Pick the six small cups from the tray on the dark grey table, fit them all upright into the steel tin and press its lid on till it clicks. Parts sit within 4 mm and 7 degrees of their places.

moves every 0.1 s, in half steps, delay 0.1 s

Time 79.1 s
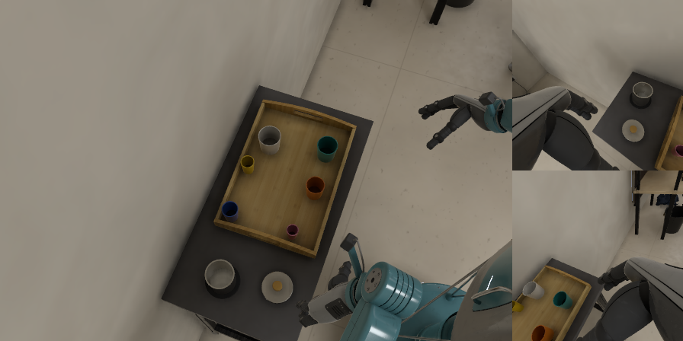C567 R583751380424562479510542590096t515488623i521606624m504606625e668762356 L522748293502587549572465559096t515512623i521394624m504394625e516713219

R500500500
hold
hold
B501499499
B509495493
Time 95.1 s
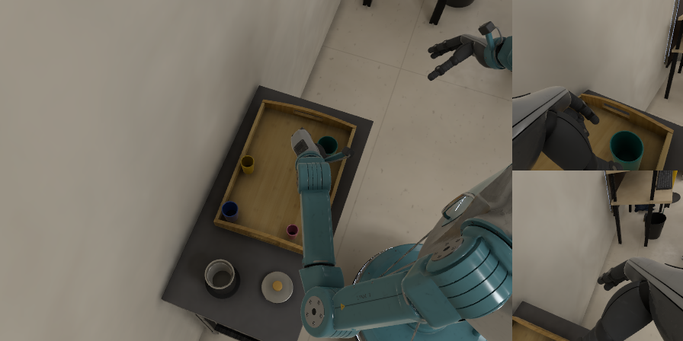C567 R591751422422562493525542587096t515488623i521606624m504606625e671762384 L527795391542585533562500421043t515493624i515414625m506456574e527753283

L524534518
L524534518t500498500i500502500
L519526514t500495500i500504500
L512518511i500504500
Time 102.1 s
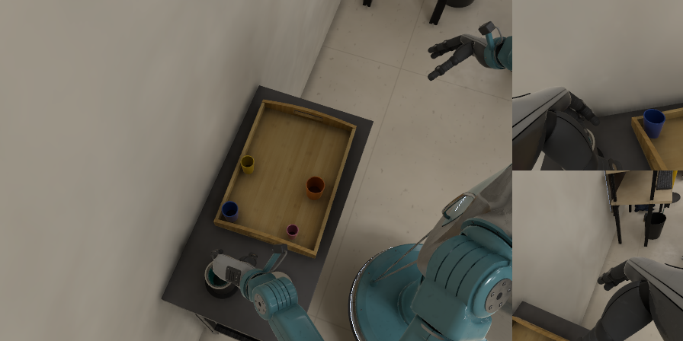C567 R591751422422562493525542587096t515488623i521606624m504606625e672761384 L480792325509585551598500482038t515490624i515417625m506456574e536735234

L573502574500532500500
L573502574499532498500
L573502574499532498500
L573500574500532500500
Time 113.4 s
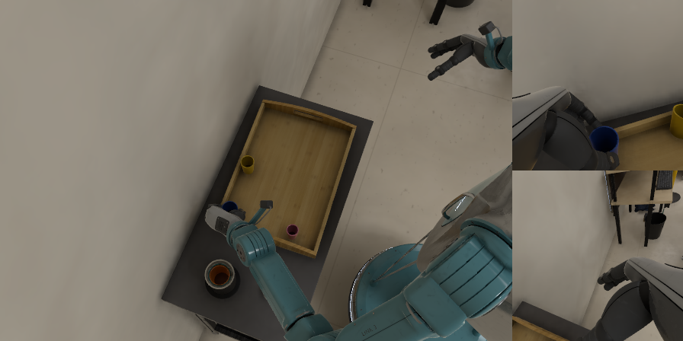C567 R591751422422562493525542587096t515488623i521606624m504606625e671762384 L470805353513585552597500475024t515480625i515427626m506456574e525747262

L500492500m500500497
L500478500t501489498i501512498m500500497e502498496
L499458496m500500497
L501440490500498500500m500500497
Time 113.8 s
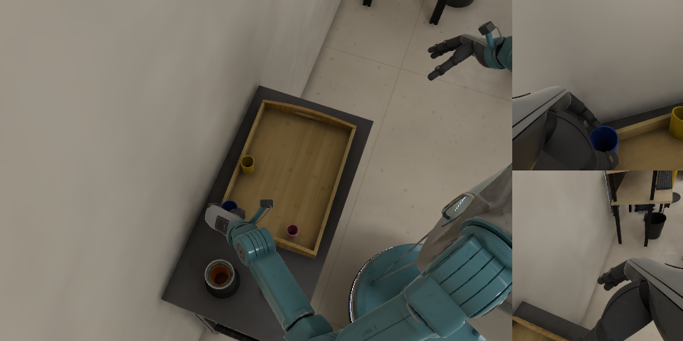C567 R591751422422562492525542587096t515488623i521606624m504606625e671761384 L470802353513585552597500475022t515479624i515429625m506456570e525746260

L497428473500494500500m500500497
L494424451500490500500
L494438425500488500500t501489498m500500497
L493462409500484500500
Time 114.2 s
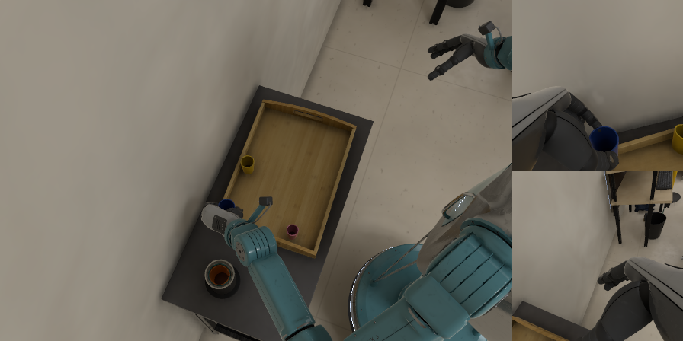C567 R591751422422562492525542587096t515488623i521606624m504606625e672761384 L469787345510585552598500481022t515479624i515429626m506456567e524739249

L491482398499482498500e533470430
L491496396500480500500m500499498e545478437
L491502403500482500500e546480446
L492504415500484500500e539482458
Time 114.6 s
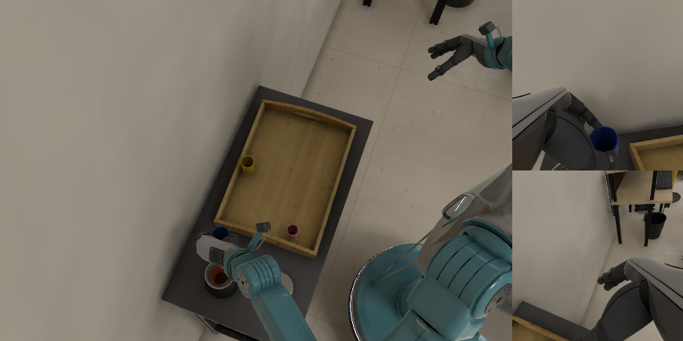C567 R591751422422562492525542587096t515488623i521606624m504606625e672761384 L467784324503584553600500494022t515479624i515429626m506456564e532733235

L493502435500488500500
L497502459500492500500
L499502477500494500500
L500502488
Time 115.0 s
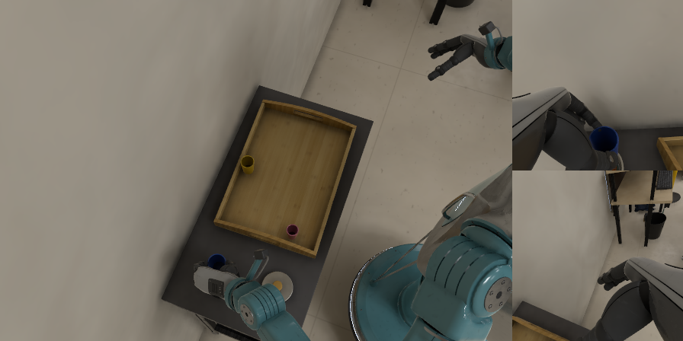C567 R591751422422562492525542587096t515488623i521606624m504606625e671761384 L466784312499584554600500501022t515479624i515429626m506455564e537731231

L499502496
L499500498
hold
hold
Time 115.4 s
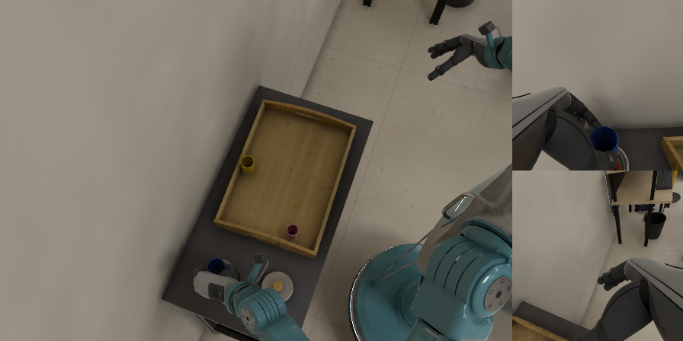C567 R591751422422562492525542587096t515488623i521606624m504606625e671761384 L466784311499584554600500502022t515479624i515429626m506455564e538731230

L500510500
L500522500
L500532500
L500538500
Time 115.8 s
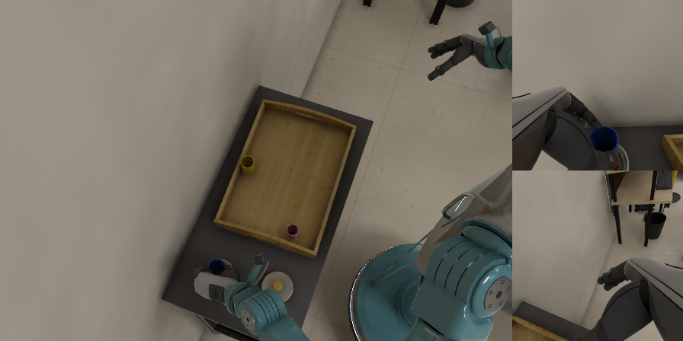C567 R591751422422562493525542587096t515488623i521606624m504606625e671761384 L466788311499584554600500502022t515479624i515429626m506455564e538733232

L500540500
L500538500
L500530500
L502522499
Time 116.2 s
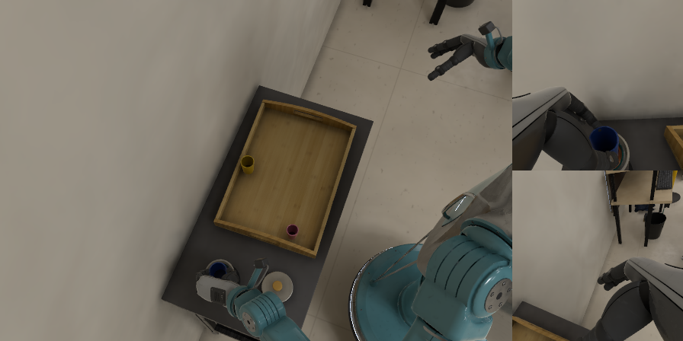C567 R591751422422562493525542587096t515488623i521606624m504606625e671762384 L466796311499584554600500502022t515479624i515429626m506455564e539737234

L500512500
hold
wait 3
Lt501492499i501508498m500500499
L502502499t500497500i500503500m500500499
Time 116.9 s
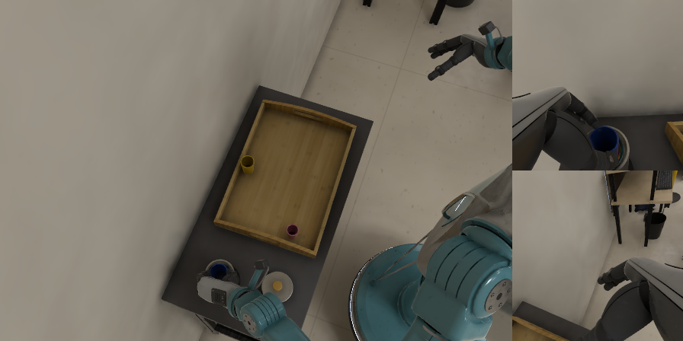C567 R591751422422562493525542587096t515488623i521606624m504606625e671761384 L466797311499584554600500502022t515479624i515429626m506455564e539737235

Lt500501500i500499500m500500501
Lt500501500i500499500m500500501
Lt500502500i500498500
Lt500502500i500498500
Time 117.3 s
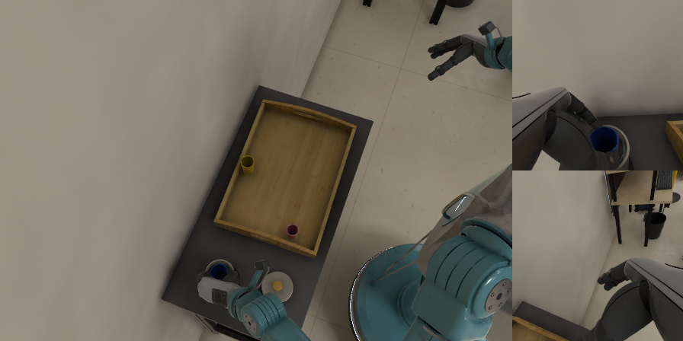C567 R591751422422562492525542587096t515488623i521606624m504606625e671761384 L466797311499584554600500502025t515481625i515427626m506455564e539737234

Lt500504500i500496500
hold
Lt500501500m500501505
L500492500m500500506
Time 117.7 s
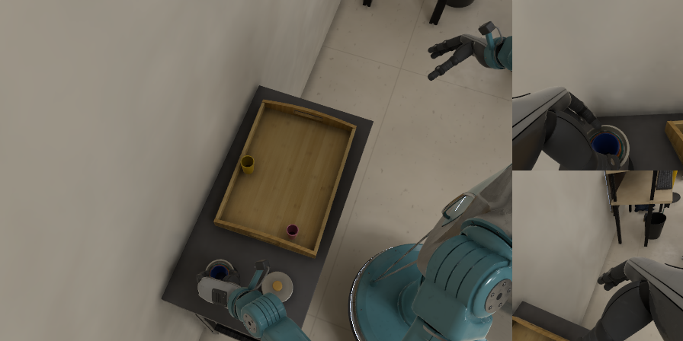C567 R591751422422562492525542587096t515488623i521606624m504606625e671761384 L466797311499584554600500502030t515485625i515423626m506455564e539737234

L499478503m500500506
L502472521500504500500m500500506
L505476552500512500500
L508486578500518500500m500501503
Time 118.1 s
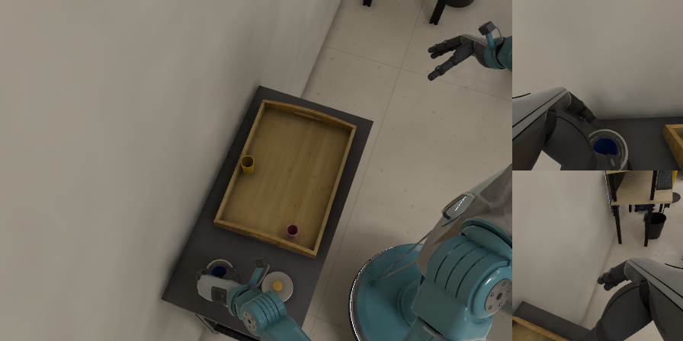C567 R591751422422562493525542587096t515488623i521606624m504606625e671761384 L466793314500584554600500500030t515484625i515423626m506456572e537736235

L511498598500522500500
L514504605502524499500m500500501
L515504610502526499500
L515504610502526499500
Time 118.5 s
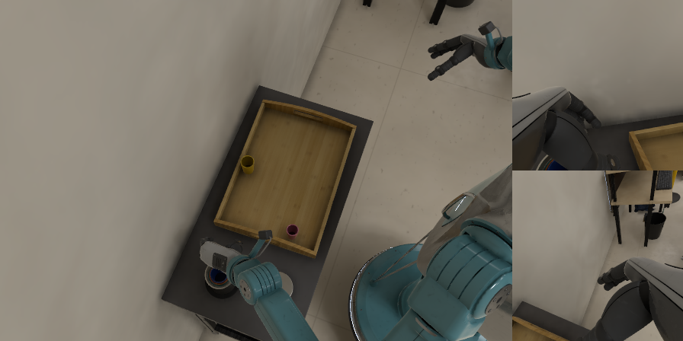C567 R591751422422562493525542587096t515488623i521606624m504606625e671762384 L469793334509584553599500484029t515484625i515423626m506456574e527739246

L514506608502526499500
L514506608502526499500
L515504610503524501500e474520584
L512504602501522502500e480518583
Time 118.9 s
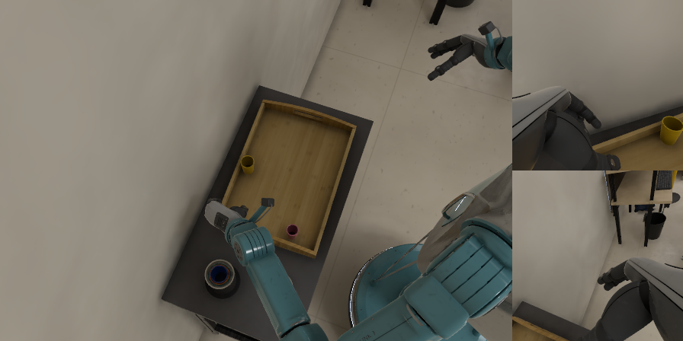C567 R591751422422562493525542587096t515488623i521606624m504606625e671762384 L473794357519584551594499466030t515484625i515423626m506456574e520743263

L513504589500520500500e483512576
L509502568502516499500
L507502543502510499500
L503500522500506500500
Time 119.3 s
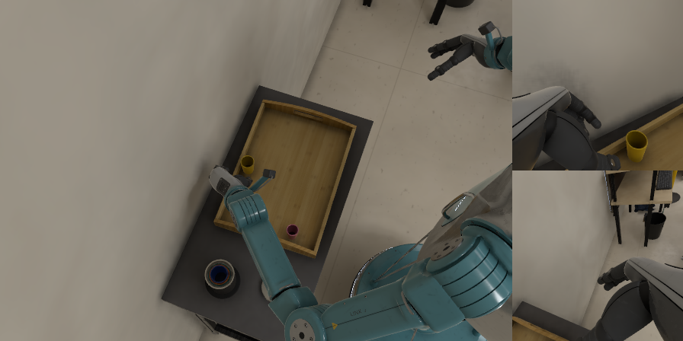C567 R591751422422562493525542587096t515488623i521606624m504606625e671762384 L475795374526583549589500454030t515484625i515423626m506456574e517744275

L500500512
L501502504
hold
L500500500
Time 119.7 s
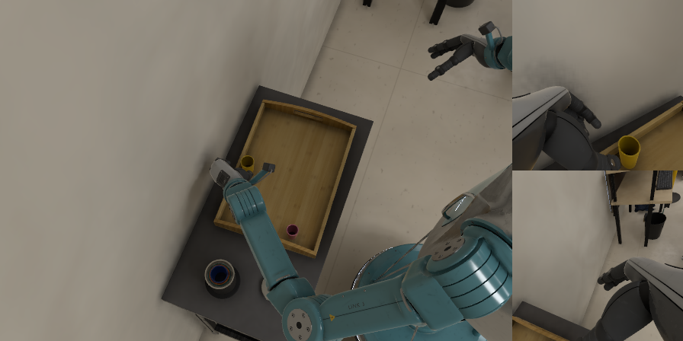C567 R591751422422562493525542587096t515488623i521606624m504606625e671762384 L476795377527583548588499452030t515484625i515423626m506456574e516744277

hold
hold
L504508507
L507516514
L511524521
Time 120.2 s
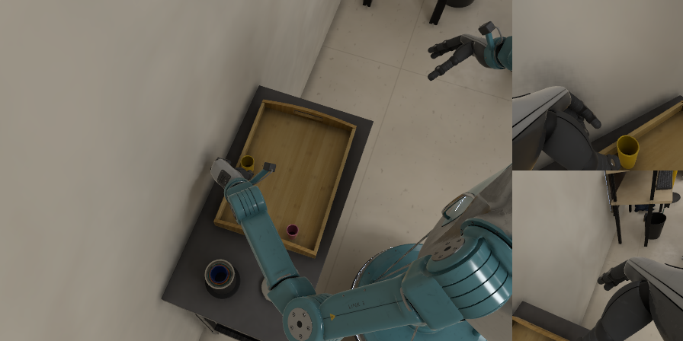C567 R591751422422562493525542587096t515488623i521606624m504606625e671762384 L477797378527583548588499452030t515484625i515423626m506456574e517745279

L514530525
L516534528
L515532526t500497500i500504500
L511524521t500495500i500506500
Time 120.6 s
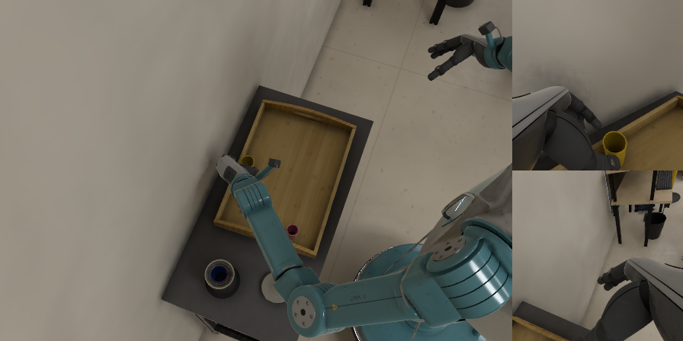C567 R591751422422562493525542587096t515488623i521606624m504606625e671762384 L480803383527583548588499452029t515484625i515423626m506456574e520748285

L508518516t500495500i500506500
Lt500495500i500507500
Lt500495500i500507500
Lt500495500i500507500
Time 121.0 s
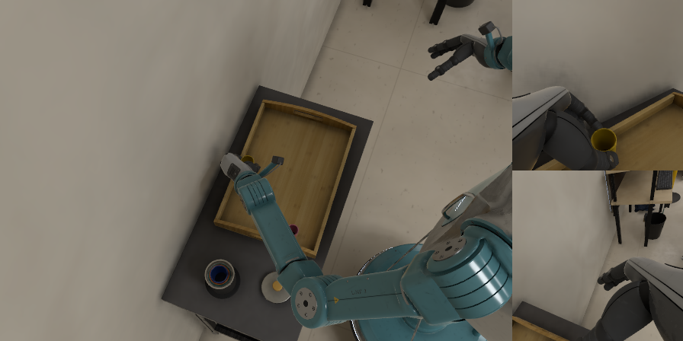C567 R591751422422562493525542587096t515488623i521606624m504606625e671762384 L481806386527583548588499452020t515478625i515431626m506456574e521749287

Lt500498499i501503499
Lt500495499i501507498m500500499
Lt501490498i502510497m500500497
Lt501488497i501511497
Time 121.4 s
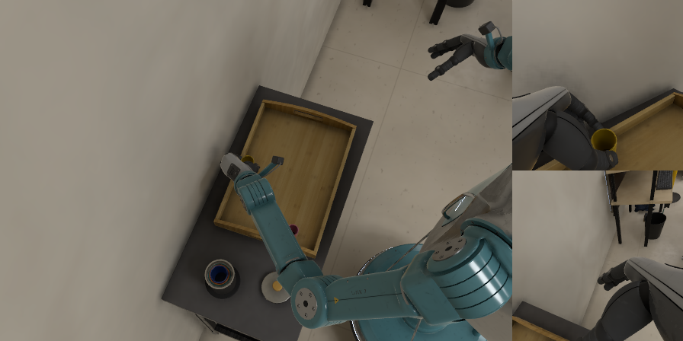C567 R591751422422562493525542587096t515488623i521606624m504606625e671762384 L481806385527583548588499452019t515478625i515433625m506456573e521749287

L500494500m500500497
L500480500m500500497
L499458496t501489498m500500497
L500438488500498500500m500500497
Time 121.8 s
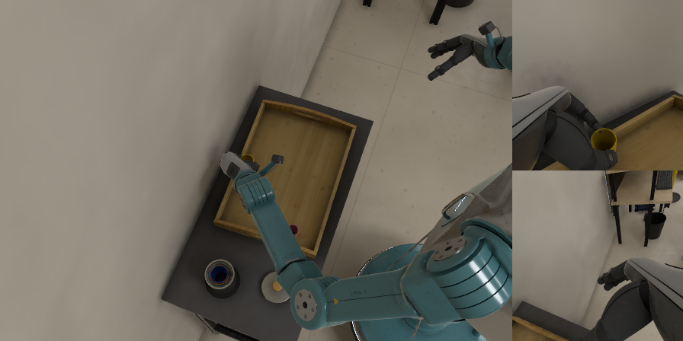C567 R591751422422562492525542587096t515488623i521606624m504606625e671762384 L480801385526583548588500452018t515477624i515433625m507456569e520748285

L497428473500494500500e493490459
L491424451500490500500m500500497e495488441
L486438428500486500500
L483460408500482500500
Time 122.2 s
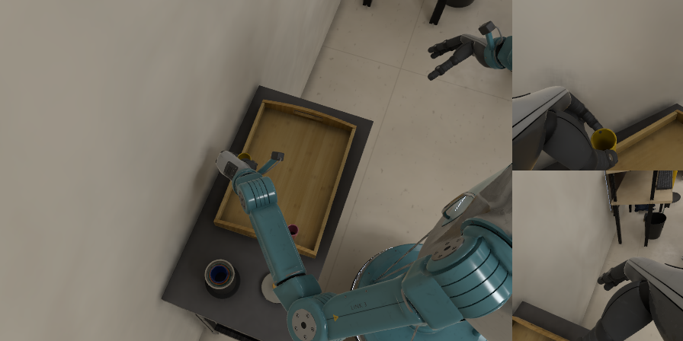C567 R591751422422562492525542587096t515488623i521606624m504606625e671762384 L479786375522584550591500459018t515477624i515433625m507456566e518745274

L482482399502480499500m500500497
L481494395502480499500
L481500395500478500500
L481502395500478500500e531480423
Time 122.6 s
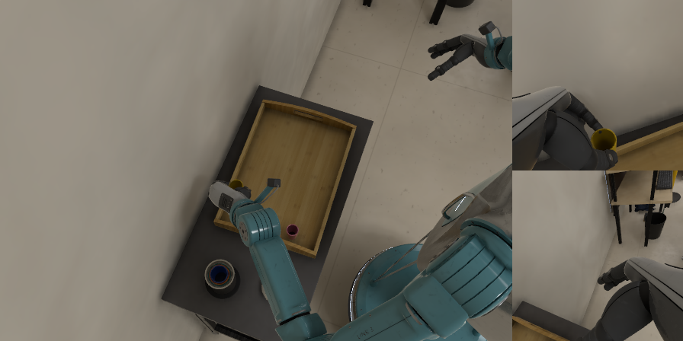C567 R591751422422562492525542587096t515488623i521606624m504606625e671762384 L474784354515583553596500473018t515477624i515433625m507456563e521740255

L481504395500478500500e534478428
L481504395499478498500e536474431
L481502395499478498500e538474437
L482502397500478500500
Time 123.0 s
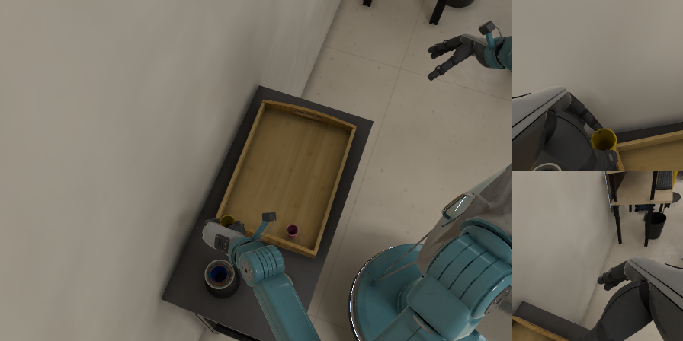C567 R591751422422562492525542587096t515488623i521606624m504606625e672761384 L470784332507583555599500489018t515477624i515433625m507456563e529735240

L484502403498480501500
L486502416498484501500
L488502438500488500500
L493502459500490500500
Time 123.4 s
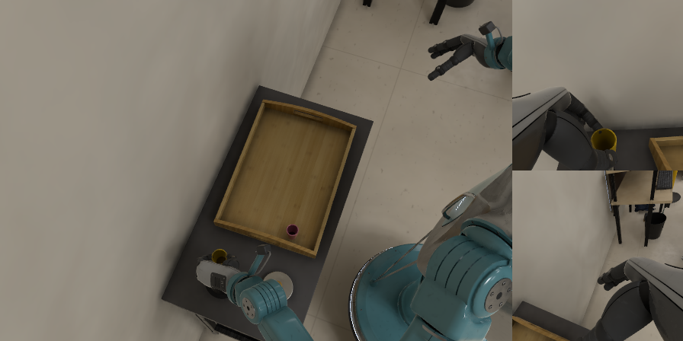C567 R591751422422562492525542587096t515488623i521606624m504606625e672762384 L466785314499583556600500501018t515477624i515433625m507456563e536731231

L495500477
L498500489
L499500496
hold
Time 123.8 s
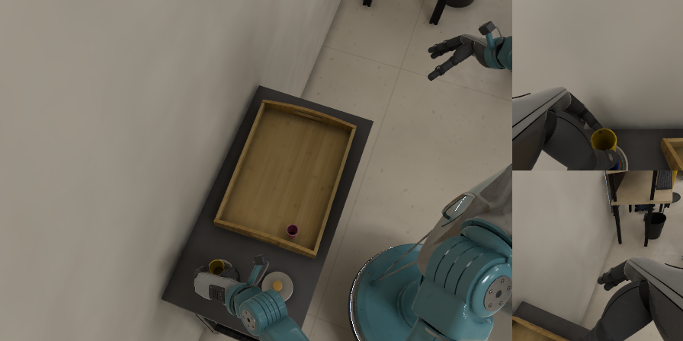C567 R591751422422562492525542587096t515488623i521606624m504606625e671762384 L466785311498583555600500504018t515477624i515433625m507456563e538731230

L500500500500498500500
hold
hold
L500516500
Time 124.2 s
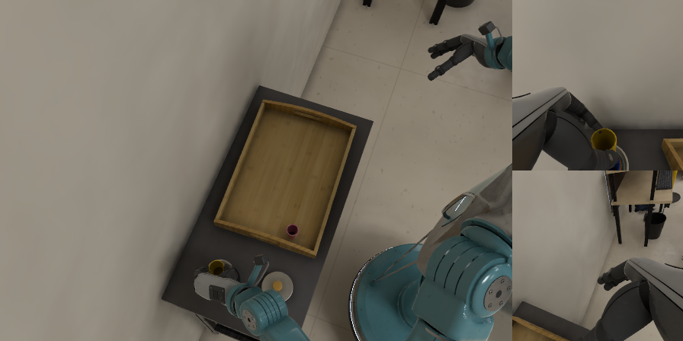C567 R591751422422562492525542587096t515488623i521606624m504606625e671762384 L466785311497583555600500504018t515477624i515433625m507456563e538731230

L500534500
L500544500
L500548500
L500542500
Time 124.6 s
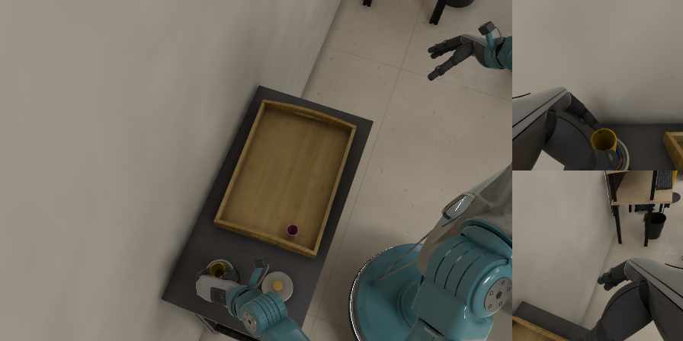C567 R591751422422562493525542587096t515488623i521606624m504606625e671762384 L466793311498583555600500504018t515477624i515433625m507456563e539735233

L500534500
L499520498
L500506500
hold
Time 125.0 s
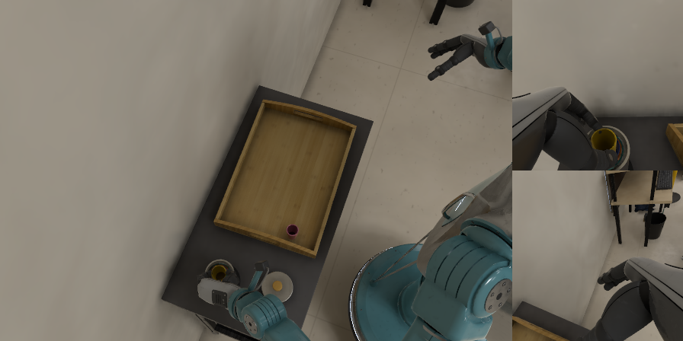C567 R591751422422562493525542587096t515488623i521606624m504606625e671762384 L466798311498583556600500504018t515477624i515433625m507456563e539737234

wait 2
L499502498t500494499i501505499
Lt499500500i500501500e505506504
L500502500t500501500i500499500
Lt500502500i500499500
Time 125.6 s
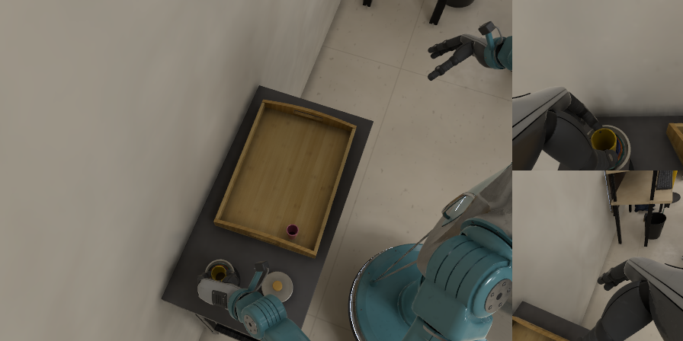C567 R591751422422562492525542587096t515488623i521606624m504606625e672761384 L465798311498583555600500504019t515478624i515432625m507456563e540738235

Lt500502500i500498500
Lt500503500i500497500
Li500497500
Li500496500m500500502
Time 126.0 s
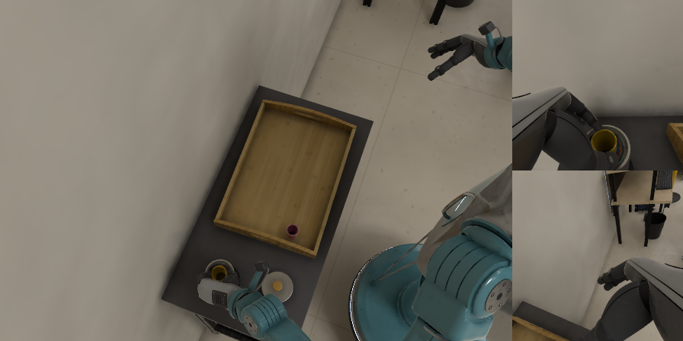C567 R591751422422562492525542587096t515488623i521606624m504606625e672761384 L466798311498583555600500504023t515481624i515429625m507456563e540738235

Lt500499500m500500506
L502492499t500499500
L503478501500502500500m500500506
L518470510500508500500m500500506
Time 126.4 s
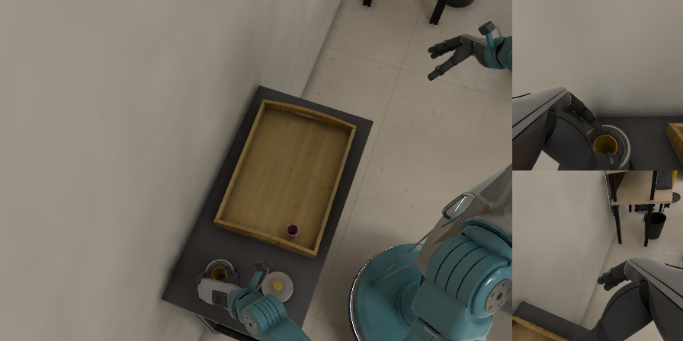C567 R591751422422562492525542587096t515488623i521606624m504606625e672761384 L466797311498583555600500504025t515481624i515426625m507456569e540737234

L544470524497514499500
L572480537497522499500
L587488546497528499500e525504491
L595494550497530499500e529514497
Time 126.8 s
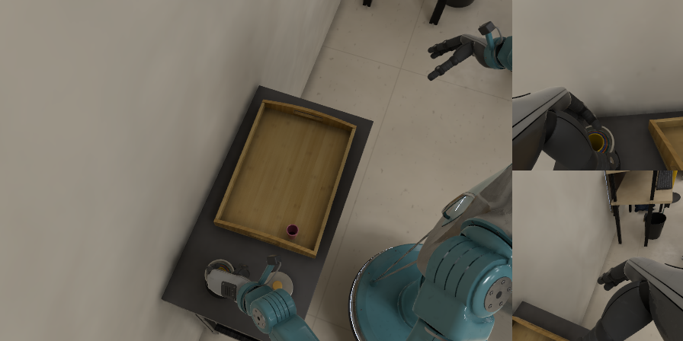C567 R591751422422562493525542587096t515488623i521606624m504606625e672761384 L477791316504584554600500492025t515481624i515426626m507456574e543735231

L598496551498532501500e530518502
L591496548498530501500e527518504
L581498543497526499500e515512505
L561498534497520499500
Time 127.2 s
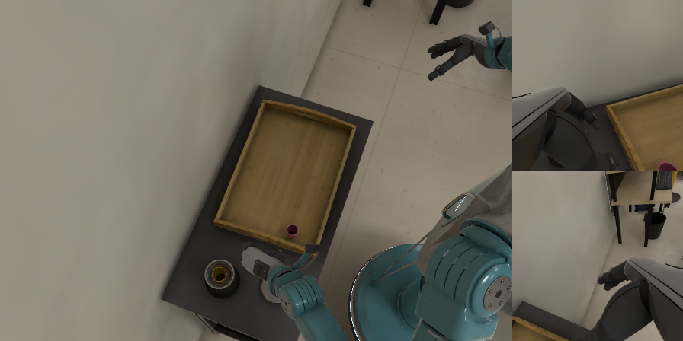C567 R591751422422562493525542587096t515488623i521606624m504606625e671762384 L497791326515585550596500471025t515481624i515426626m507456574e549739232

L539498522500514500500
L522498512500508500500
L513500506
hold
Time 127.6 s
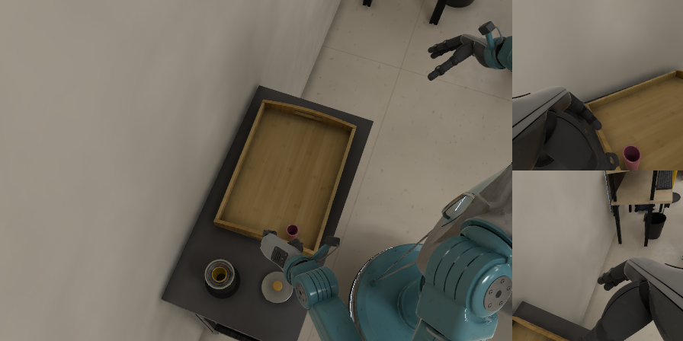C567 R591751422422562493525542587096t515488623i521606624m504606625e671762384 L505790330519586548593500463025t515481624i515426626m507456574e549739232

hold
hold
L502512506e509514511
L504526514e523532523
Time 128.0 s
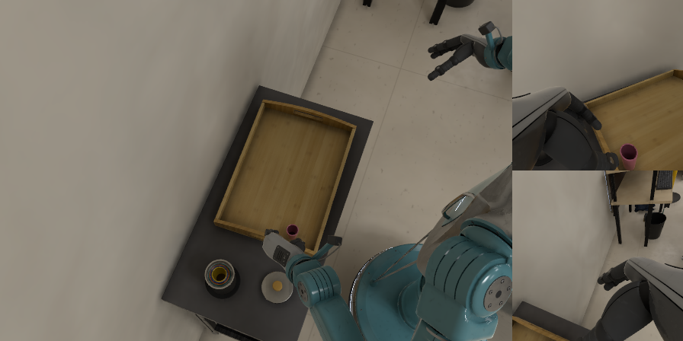C567 R591751422422562493525542587096t515488623i521606624m504606625e671762384 L505791331519586548593500463025t515481624i515426626m507456574e549740233

L507538522e525538531
L510544527e529540536
L510548527e534542540
L512548526t500497500i500504500e530538538
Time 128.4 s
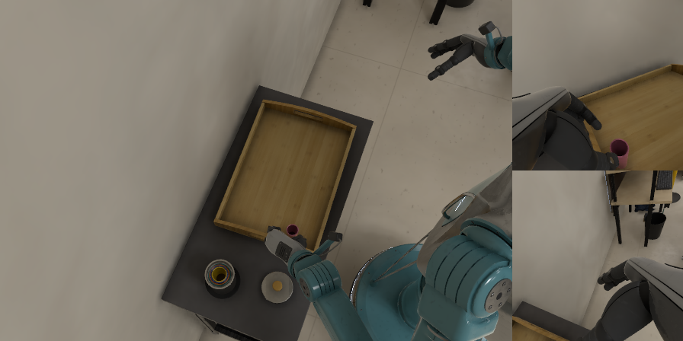C567 R591751422422562493525542587096t515488623i521606624m504606625e671762384 L507800336519586548593500463025t515481624i515426626m507456574e556749240

L510538522t500495500i500506500e521528532
L505528516e516518525
L503514508t500496500i500506500e513510516
Lt500496500i500506500e506504506
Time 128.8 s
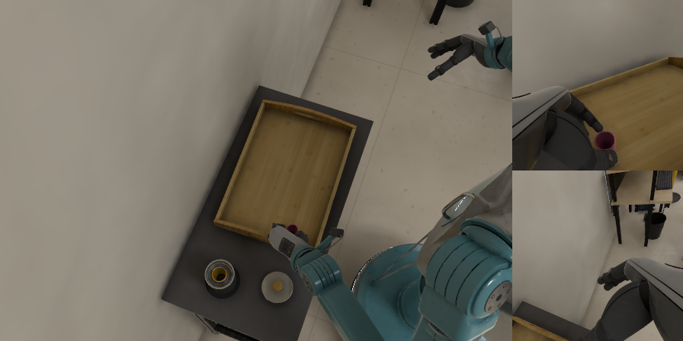C567 R591751422422562493525542587096t515488623i521606624m504606625e671762384 L509806339519586548593500463017t515476624i515431626m507456574e559753245

Lt500496500i500506500
L500500500t500501500i500502500
Lt500497499i501505498
Lt501492498i502509497m500500497
